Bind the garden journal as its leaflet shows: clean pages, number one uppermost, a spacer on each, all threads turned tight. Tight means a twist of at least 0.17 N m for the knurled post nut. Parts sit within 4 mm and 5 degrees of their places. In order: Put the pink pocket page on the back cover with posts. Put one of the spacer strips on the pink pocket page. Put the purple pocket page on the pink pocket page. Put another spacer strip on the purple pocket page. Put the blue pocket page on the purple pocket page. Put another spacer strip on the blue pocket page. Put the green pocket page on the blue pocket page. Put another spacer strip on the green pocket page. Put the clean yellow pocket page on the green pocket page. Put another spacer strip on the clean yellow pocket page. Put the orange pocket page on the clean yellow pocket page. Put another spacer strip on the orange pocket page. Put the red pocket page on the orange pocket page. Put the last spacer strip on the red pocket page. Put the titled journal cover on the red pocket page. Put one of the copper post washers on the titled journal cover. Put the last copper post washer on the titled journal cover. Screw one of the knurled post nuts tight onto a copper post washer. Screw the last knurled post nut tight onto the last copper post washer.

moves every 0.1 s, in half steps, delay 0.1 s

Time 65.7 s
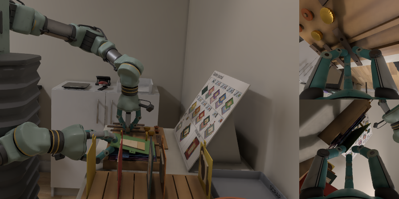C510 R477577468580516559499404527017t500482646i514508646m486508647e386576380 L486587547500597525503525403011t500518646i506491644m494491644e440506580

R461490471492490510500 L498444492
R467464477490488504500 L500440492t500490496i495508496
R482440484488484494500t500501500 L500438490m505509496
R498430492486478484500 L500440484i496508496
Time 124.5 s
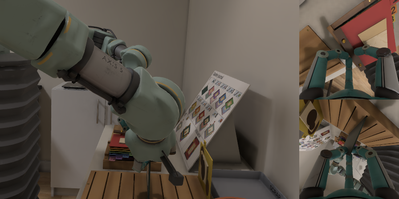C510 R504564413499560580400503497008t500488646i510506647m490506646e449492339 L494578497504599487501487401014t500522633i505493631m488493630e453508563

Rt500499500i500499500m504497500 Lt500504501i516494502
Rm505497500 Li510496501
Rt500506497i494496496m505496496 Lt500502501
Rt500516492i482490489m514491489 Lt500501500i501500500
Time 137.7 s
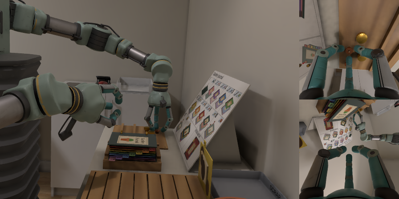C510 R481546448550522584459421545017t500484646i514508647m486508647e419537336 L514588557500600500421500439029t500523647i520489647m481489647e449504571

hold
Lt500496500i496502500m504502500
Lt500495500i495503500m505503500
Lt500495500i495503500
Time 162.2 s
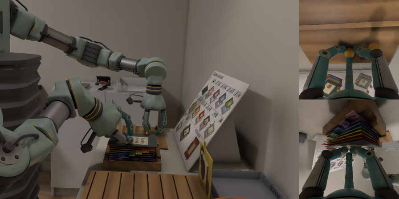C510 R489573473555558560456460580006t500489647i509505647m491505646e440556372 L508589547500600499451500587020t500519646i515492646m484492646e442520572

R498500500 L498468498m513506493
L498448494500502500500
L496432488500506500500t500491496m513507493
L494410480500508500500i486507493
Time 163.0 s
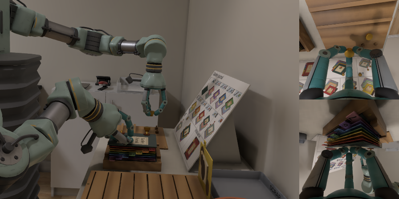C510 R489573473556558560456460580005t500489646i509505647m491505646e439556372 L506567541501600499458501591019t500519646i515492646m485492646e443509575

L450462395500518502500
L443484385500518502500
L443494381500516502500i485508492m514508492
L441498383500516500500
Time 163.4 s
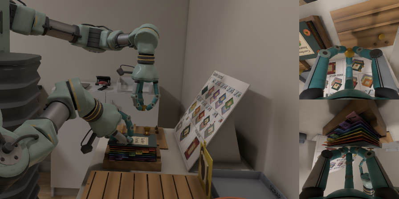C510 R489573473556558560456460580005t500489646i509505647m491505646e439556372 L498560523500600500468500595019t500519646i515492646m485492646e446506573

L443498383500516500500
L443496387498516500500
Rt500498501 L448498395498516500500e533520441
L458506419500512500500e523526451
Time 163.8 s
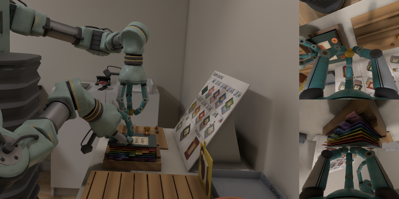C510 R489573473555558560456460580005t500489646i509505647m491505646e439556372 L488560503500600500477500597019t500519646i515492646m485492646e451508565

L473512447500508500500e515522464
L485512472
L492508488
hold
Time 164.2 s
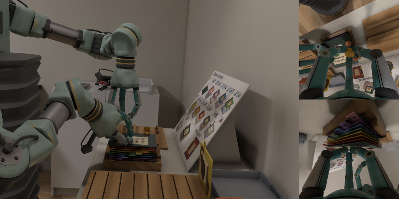C510 R489573473555558560456460580005t500489646i509505647m491505646e439556372 L484562494500600500481500598019t500519646i515492646m485492646e455512558

hold
hold
hold
Rt500498501
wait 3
R498500500
hold
Li486508493
hold
R498500500t500497502
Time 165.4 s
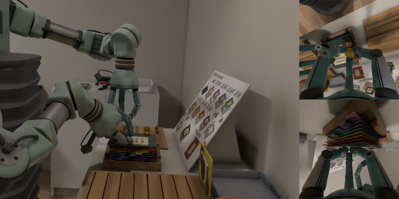C510 R489573473556558560456460580005t500489646i509505647m491505646e439556372 L483563494500600500481500598019t500519646i515492646m485492646e454512558

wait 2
R498502500
hold
Rt500496501 L498502498
L498516498500500504500
L498532498
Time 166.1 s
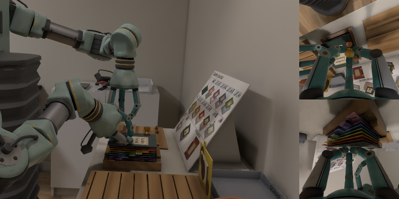C510 R489573473556558560456460580005t500490647i509506647m491505646e439556372 L483563494500600500481500598019t500519646i515492646m485492646e454512558

Ri501500500 L498536498498500504500
L498532498498502502500
Rt500495502 L498522500
L498518500500510500500
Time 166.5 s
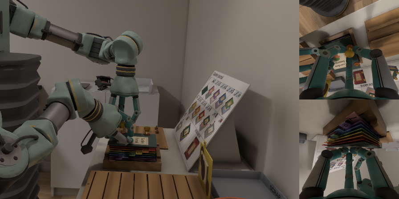C510 R489573473556558560456460580005t500490646i509506647m491505646e439556372 L483569494498600499481501598019t500519646i515492646m485492646e454516557

L498508500500548500500
Ri501500500 L498502500500590500500
L496498500500618500500
L496498500500628500500t500490495i487509493m513507493
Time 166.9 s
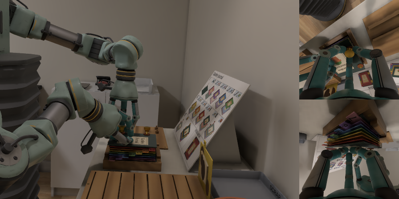C510 R489573473556558560456460580005t500489646i509506646m491505646e439556372 L483571494497600500505500600019t500519646i515492646m485492646e454515557

L496498500500632500500
L496498500500632500500
L496498500500632500500
L498498502500632500500t500489495i486509492m514507492
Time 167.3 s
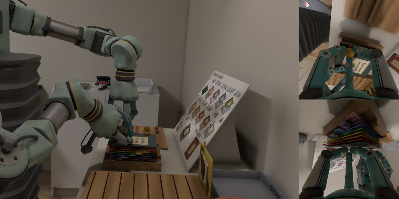C510 R489573473556558560456460580005t500489646i509506646m491505646e439556372 L483571494498600502574500568019t500519645i515492646m485492646e456508557

Rt500495503 L498498502500632500500
L498498502500632500500
L498498502500632500500
L498498502500632500500
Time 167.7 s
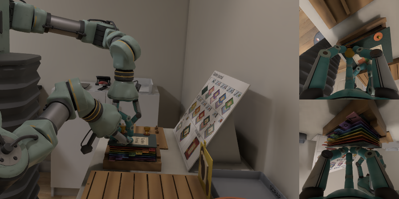C510 R489573473556558560456460580005t500489647i509506646m491505646e439556372 L483571494500600503600500495019t500519646i515492646m485492645e458500557

Rt500494502 L500498502500632500500t500488494i485509491m515508492
L500498500500632500500
L500498500500632500500
L500496500500632500500
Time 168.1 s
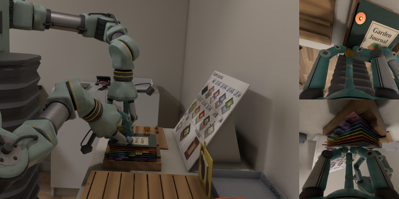C510 R489573473556558560456460580006t500489647i510506646m491505646e439556372 L483572494502600502567501426019t500519645i515492646m485492645e459494556

L500498500498632500500
L500498500498632500500t500487494i484510491m516509491
L500498500500632500500
L500498498500632500500
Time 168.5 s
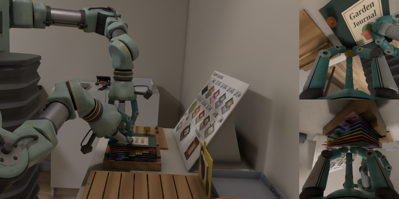C510 R489573473556558560456460580006t500489647i510506646m491505646e439556372 L483572494503600500494500400019t500519645i515492646m485492645e459488556

L498498498500632500500m516508491
L498498498500632500500
L498498498500632500500
L498498498500632500500
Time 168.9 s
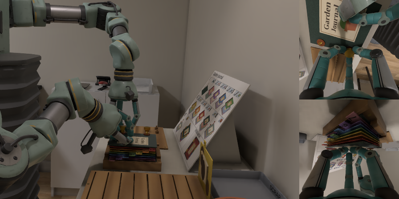C510 R489573473556558560456460580006t500489647i510506646m491505646e439556372 L484572494502600499425501434019t500519645i515492646m485492645e459483555

L498498498498632500500
L498498498498632500500
L498498498500632500500
L498498498500622500500
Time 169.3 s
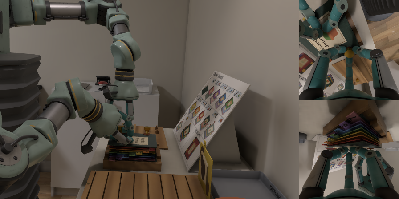C510 R489573473556558560456460580006t500489647i510506646m491505646e439556372 L484572494500600497400500506019t500518645i515492646m485492645e460479553

L498498498500584500500
L498498498500542500500t500488494i486511491
L498498498500514500500
hold
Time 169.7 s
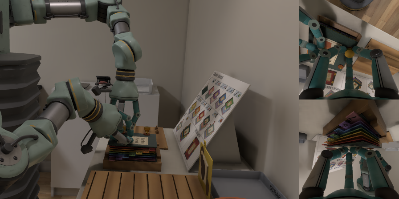C510 R489573473556558560456460580006t500489647i510506646m491505646e439556372 L483572494499600498419500558019t500519645i515492646m485492645e460477551

hold
Lt500487494i484510490
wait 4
L498496500t500490496i488508494m513506494
Lt500497499i496503498m505502498
L498494500t500501500i501500500m499500500
Rt500495502 L496494500500498500500t500502500i502499500m498499500
L498494500500484500500t500503500i502499500m497498500
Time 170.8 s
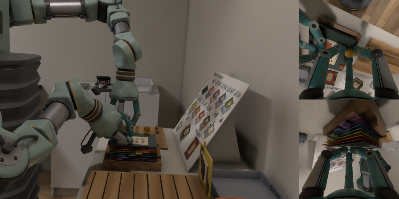C510 R489573473556558560456460580006t500489647i510506646m491505646e439556372 L484571494499600498420500559021t500520646i516492646m484492646e460476551

L498496500500464500500t500504500i503498500m497498500
L498498500500430500500t500504500i505496500m496497500
L498498500500400500500i505496500
L498498502500380500500
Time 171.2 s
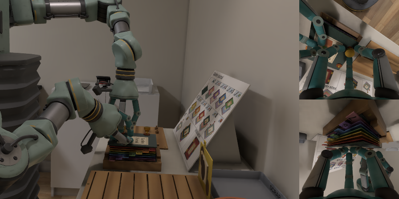C510 R489573473556558560456460580006t500489646i510506646m491505646e439556372 L483571493499600497410500543030t500524646i519490646m480489646e460477551

L498498500500372500500t500501501m498498501
L496498502500368500500e498532510
L498498500502368500500
L498498500502368500500
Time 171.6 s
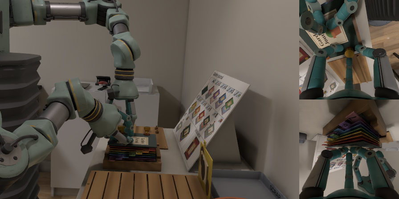C510 R489573473556558560456460580006t500489646i510506646m491505646e439556372 L483571494501600497404500471036t500526647i523487646m477487647e460480554

L498498500500368500500
L498498500500368498500
L496498500500368500500
L498498500500368500500
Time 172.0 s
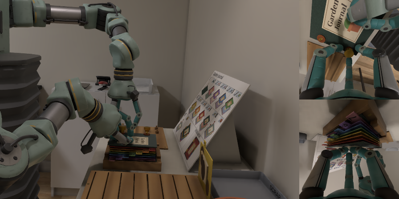C510 R489573473556558560456460580006t500489646i510506646m491505646e439556372 L483571494502600499453500412036t500526647i523487646m477487647e459485555

Rt500496502 L498498500500368500500
L498498500500368500500
L498498500502368500500
L498498500502368500500
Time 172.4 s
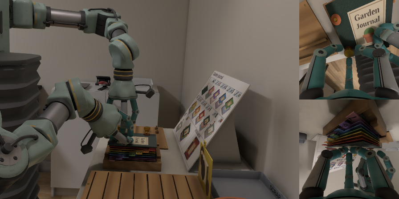C510 R489573473556558560456460580006t500489646i510506646m491505646e439556372 L483571494502600501530500404036t500526647i523487646m477487647e459490556

L498496500500370500500
L498498500500370500500
L498496500500368500500
L498498500500368500500
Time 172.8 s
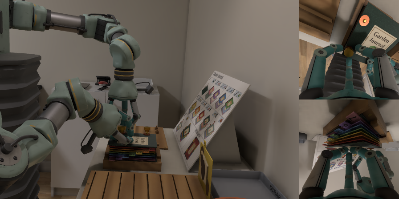C510 R489573473556558560456460580006t500489646i510506646m491505646e439556372 L483571494500600502588501453037t500526647i523487646m477487647e458496556

L498498500500368500500
L498498500502368500500
L498498500502368500500
L498498500500370500500
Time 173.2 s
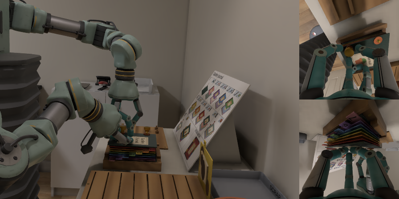C510 R489573473556558560456460580006t500489646i510506646m491505646e439556372 L483571494499600502595501530037t500526647i523487646m477487647e457503557

L498498500500370500500
Ri500499501 L498498502500370500500
L498498502500368500500t500495500i497502500m504502500e488550496
L498498502500368500500t500494500i492505500m505503500
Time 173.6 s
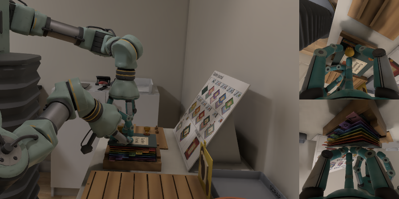C510 R489573473556558560456460580006t500489646i509506647m491505646e439556372 L483571494497600500546501589037t500526647i523487646m477487647e456509557

L498498500500368500500t500494500i496502501
L498498500500368500500t500494500i496502500m505503500
L498498500500376500500t500499499m502501499
Ri501500500 L498498500500412500500t500495498i493504497m507504497
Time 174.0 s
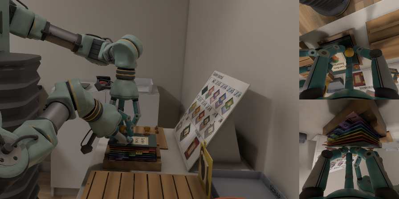C510 R489573473556558560456460580005t500489647i509505647m491505646e439556372 L483571494498600498469501595024t500520647i518490647m482490647e453518557

Ri501500499 L498500498t500491496i488507494m511507494
Lt500487494i483509491m516510491
L498502500500506500500t500489494i486507492m513509492
L498502500500546500500t500491496i489505495m510507495
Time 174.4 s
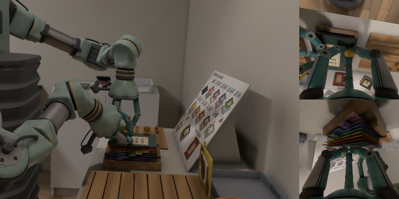C510 R489573473556558560456460580005t500489646i509505646m491505646e439556372 L483571494498600498436501577020t500518646i515492646m484490646e452522557

L498500500500588500500
L498500500500620500500t500489495i487508492m514508492
L498500500500634500500t500487494i485510491m517509491
Rt500495502 L498500500500638500500t500488495i487508493m515508492
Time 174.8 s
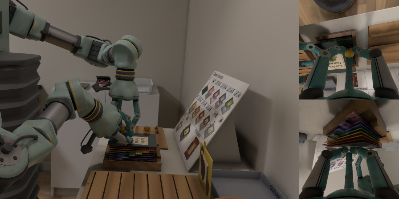C510 R489573473556558560456460580005t500489646i509505646m491505646e439556372 L483571494498600499471501596020t500518646i514491646m483491646e453518557

L498500500500638500500t500487494i485509491m517509491
L498500498500636500500t500485493i483510490m519510490
L498500498500636500500
L498500498500636500500
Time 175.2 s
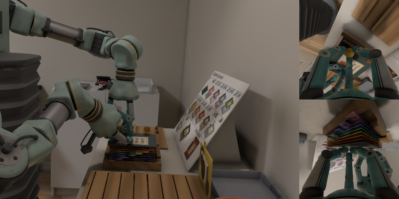C510 R489573473556558560456460580005t500489646i509505646m491505646e439556372 L483571494497600501551500586019t500518646i514492645m484492646e456509557

L498500498500636500500m518510490
L498500498500638500500
L498500498500638500500
L498500498498638500500
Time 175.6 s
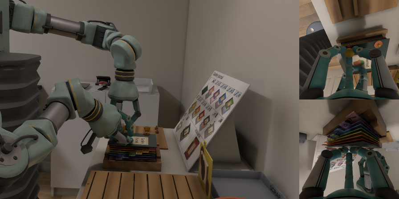C510 R489573473556558560456460580006t500489646i510505646m491505646e439556372 L483571494499600503597500522019t500518646i515492645m484491646e458502557

L498500498498636500500
L496500498500636500500
L496500498500636500500
L496500498500636500500
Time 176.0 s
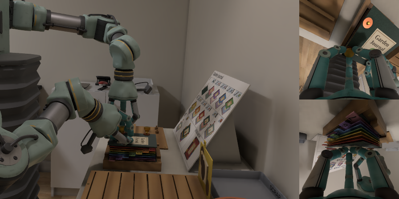C510 R489573473556558560456460580006t500489646i510505646m491505646e439556372 L483571494501600502583500444019t500518646i515492645m484491646e459495556

L496500498500638500500
L496500498500638500500
L496500498500638500500
L496500500500636500500t500487493i484510490m516511490
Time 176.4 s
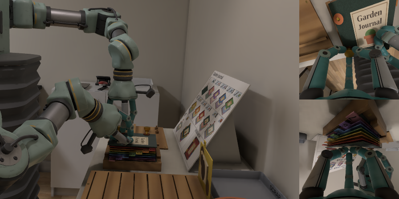C510 R489573473556558560456460580006t500489646i510505646m491505646e439556372 L483571494503600501516500401019t500517646i515492646m484491646e459489556

L496500500500636500500
L496500500500636500500
L496500500500636500500
L496500500500636500500t500485493i482511489m519511489
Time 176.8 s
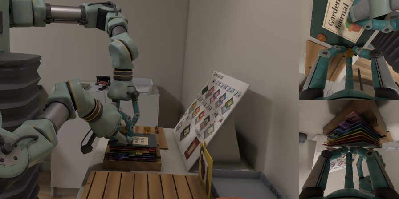C510 R489573473556558560456460580006t500489646i510505646m491505646e439556372 L483571494503600499439501421019t500517645i515492645m484491645e459483555

Rt500496502 L496500500500636500500
L498500500500636500500
L498500500500638500500
L498500500500638500500
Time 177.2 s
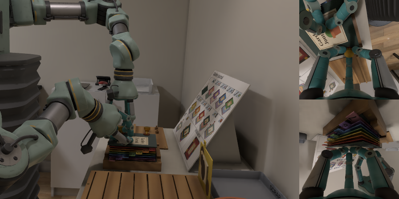C510 R489573473556558560456460580005t500489646i509505646m491505646e439556372 L483571494501600497401501490019t500517645i514492645m484491645e460479553

L498500500500630500500
L498500500500592500500
hold
hold
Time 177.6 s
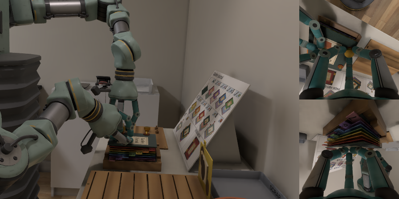C510 R489573473556558560456460580005t500489646i509505646m491505646e439556372 L483571494499600498420501560019t500517646i514492645m484491645e460476551

Ri500500501
hold
Lt500488494i485510491m516510491
Lt500495498i494504497m507504497
L498498500t500501500i501500500m499500500
Ri501500500 Lt500502500i502499500m499499500
L498496500t500503500i502498500m498499500
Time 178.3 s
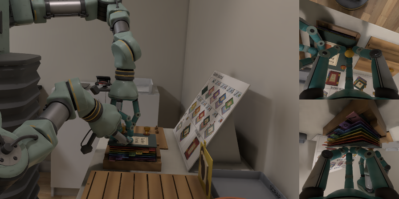C510 R489573473556558560456460580005t500489646i509505647m491505646e439556372 L483571494499600498425501566022t500519646i515491646m482491646e460475550

L498496500500486500500t500503500i503498500m497498500
L498496500500470500500t500503500i503498500m497498500
Rt500495501 L498498500500436500500i503498500
L498498500500404500500t500502500i503499500
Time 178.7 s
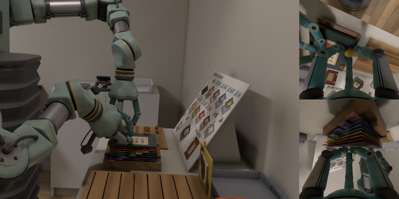C510 R489573473556558560456460580005t500489646i509506647m491505646e439556372 L483571494499600498418501557029t500523646i519489646m480489646e460475551

Rt500495502 L498498500500380500500t500502501i503499501m499499501
L498496500500370500500t500502501
Ri502500500 L498496502500368500500
Ri501500500 L498498500500366500500t500501500i501499500
